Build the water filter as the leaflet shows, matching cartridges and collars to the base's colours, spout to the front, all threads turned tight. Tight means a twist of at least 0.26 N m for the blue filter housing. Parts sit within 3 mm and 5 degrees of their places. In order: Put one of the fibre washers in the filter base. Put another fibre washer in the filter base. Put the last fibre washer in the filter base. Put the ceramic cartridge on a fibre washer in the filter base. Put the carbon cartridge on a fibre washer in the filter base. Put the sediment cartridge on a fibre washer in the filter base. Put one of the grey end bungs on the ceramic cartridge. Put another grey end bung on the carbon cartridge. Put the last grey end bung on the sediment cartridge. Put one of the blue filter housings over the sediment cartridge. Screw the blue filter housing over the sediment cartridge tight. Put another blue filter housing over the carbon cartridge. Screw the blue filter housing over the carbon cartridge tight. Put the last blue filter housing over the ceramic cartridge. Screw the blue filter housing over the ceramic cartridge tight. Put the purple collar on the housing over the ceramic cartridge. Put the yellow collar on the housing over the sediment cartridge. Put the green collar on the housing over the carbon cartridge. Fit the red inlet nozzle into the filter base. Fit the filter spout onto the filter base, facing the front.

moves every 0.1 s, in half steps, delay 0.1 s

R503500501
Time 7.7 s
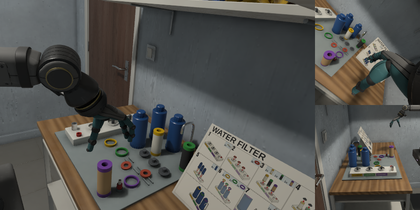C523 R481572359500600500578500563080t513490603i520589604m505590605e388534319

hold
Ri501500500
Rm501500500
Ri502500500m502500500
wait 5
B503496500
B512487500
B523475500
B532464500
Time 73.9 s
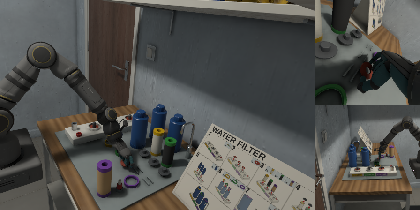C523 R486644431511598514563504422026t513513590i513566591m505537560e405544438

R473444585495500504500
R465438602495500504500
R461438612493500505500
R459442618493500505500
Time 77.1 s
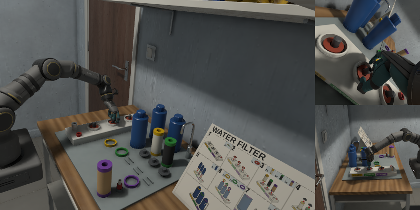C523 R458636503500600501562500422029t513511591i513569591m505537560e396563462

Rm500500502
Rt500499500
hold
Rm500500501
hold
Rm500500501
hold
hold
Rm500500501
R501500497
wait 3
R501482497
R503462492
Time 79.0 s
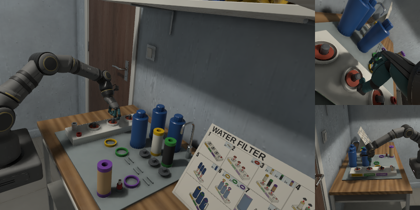C523 R460627497501600501563500422032t513509591i513570592m505537563e396556458

R536454380500496500500
R536458376498494501500
R535464374498494501500
R534468372498492501500
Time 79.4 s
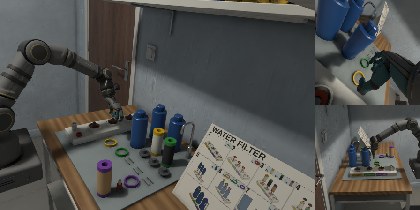C523 R466619476501600501565500424032t513509591i513570592m505537563e394544446

R534476370500488500500
R531482369500486500500
R528488368500484500500
R525492370498484501500
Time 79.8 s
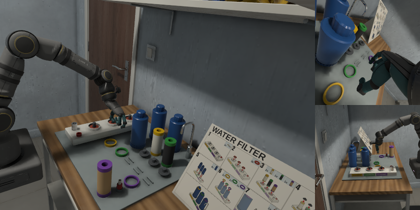C523 R471615454500600501570500429032t513509591i513570592m505537563e392535433

R519494368498484501500
R512494366500488500500
R505494365
R500492367
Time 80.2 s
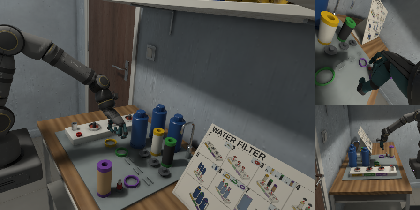C523 R474614431500600501576500435032t513509591i513570592m505537563e389531421

R495492367
R492490371498502501500
R492492379
R491492393498504501500
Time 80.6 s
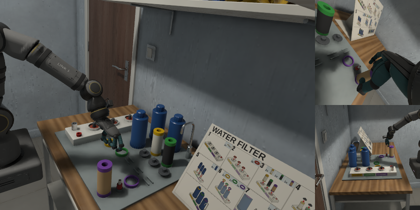C523 R473613408500600501576501435032t513509591i513570592m505537563e384528411

R493494414
R497494436
R499496463
hold
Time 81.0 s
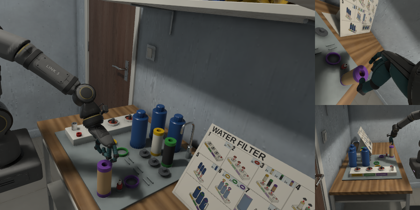C523 R472612394500600500575500434032t513509591i513570592m505537563e381528406

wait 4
R501500502
R502500504
hold
hold
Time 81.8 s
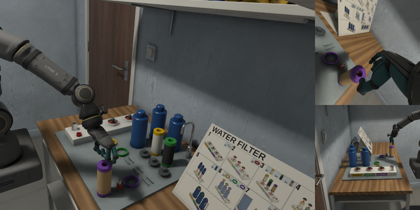C523 R472612393500600500575500434032t513509591i513570592m505537563e381528406

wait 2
Rt500499503i500502504m500500503
Rt501494509i502509510m499504518
Rt500487512i503515512m499521535
Rt501483509i504516507m500541537
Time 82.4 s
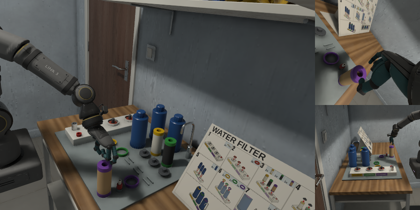C523 R472612393500600500575500434035t513507594i513574597m505536568e381528406

Rt502487504i505507503m501543525
Rt499494500i504503500m501533508
Rt498497499i503501500m501520501
hold
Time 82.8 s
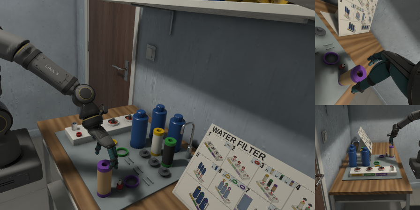C523 R472612393500600500575500434080t515491604i519588604m505580605e381528406

hold
hold
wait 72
R500502500t500502501i500499501m500499500
R501516502t500511502i500491501m500494500
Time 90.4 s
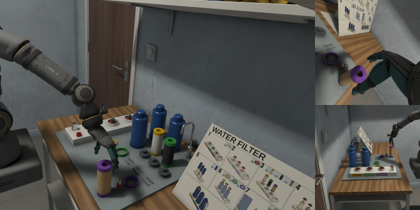C523 R472612393500600500575500434080t512489603i520589604m506590605e381528406

R499532503500502500500i500492501m500488500
R499540503i500492500m500488500
R499538503t500505500i500496500m500495500
R500524500t500501500i500499500
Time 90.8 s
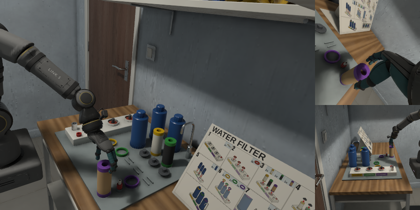C523 R471617393500600500575500434067t512500605i520580605m505578605e383528408

Rt500506500i500496500m500498500
Rt500501500i500499500m500499500
Rt500506500i500496500m500496500
R503500501t500502500i500496500m500496500
Rt500508500i500490500m500491500
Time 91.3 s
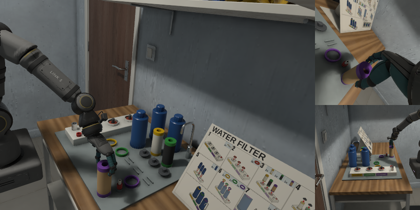C523 R471619393500600500575500434061t512504605i520577605m505577605e385528409

Rt500502500i500496500m500494500
Rt500505500i500498500m500498500
Rt500500499i500498500m500498500
Rt500503500i500495500m500495500
Rt500504500
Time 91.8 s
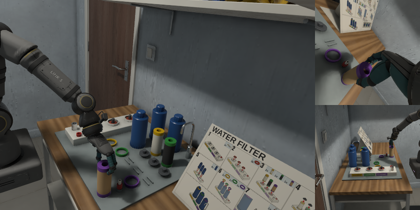C523 R471619394500600500575500434048t512509605i520570605m505570605e385528409

Rt500505500i500495500m500495500
Ri500499500m500499500
Rt501509499i500497500m500497499
Rt501514498i499494499m500494498
hold
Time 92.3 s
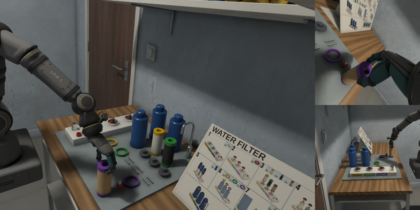C523 R471619394500600500575500434043t513511604i520567605m505567605e385528409

Rt501514498i499492499m500492498
Rt501514498
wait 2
R498486510
R491472525
R482458555
